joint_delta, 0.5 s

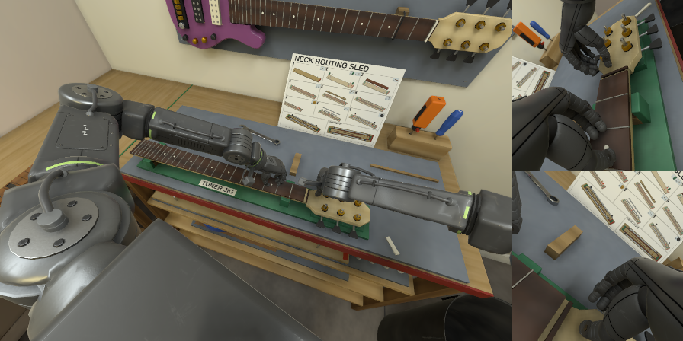R joints 84 10 -113 93 41 -58 93, 511 70 73, -2 6 -100, 97 24 0, 22, tips 12 21 105, 18 56 105, 3 56 105, -10 57 102, -23 58 92. L joints 79 67 -107 119 56 -33 24, 447 197 82, 0 0 -100, -73 68 0, 21, tips 13 -23 104, 18 -56 105, 4 -55 105, -11 -56 102, -23 -58 92. Torso joints 851. Base. Head 33 52. Camera 113 42 614, 51 34 -79, 55 -84 0

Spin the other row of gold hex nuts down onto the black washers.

R522624472582472543487488t501502500i500500500m500499500r500500500l500500500 L490495497490488508505498t501498501i500499500r500500500l500500500 B500500500
